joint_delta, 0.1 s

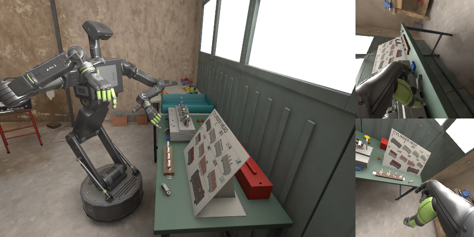R joints 72 76 -41 125 78 -93 43, 412 -324 1136, -1 0 -100, 100 1 -1, 53, tips 15 0 124, 15 93 125, 6 44 74, -10 40 66, -21 39 59. L joints 52 40 -90 126 -1 -74 25, 434 94 867, 56 36 -74, -55 84 0, 52, tips 15 -1 125, 15 -92 126, 6 -44 74, -10 -40 66, -21 -39 60. Torso joints 446. Base. Camera 1010 -859 1403, -38 83 -40, 90 43 3

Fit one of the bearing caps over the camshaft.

R500500500500500500500499t500500500i500500500m500500500r500500500l499500500 L497495501496493493505499t500498500i500503500r500500500l500500500
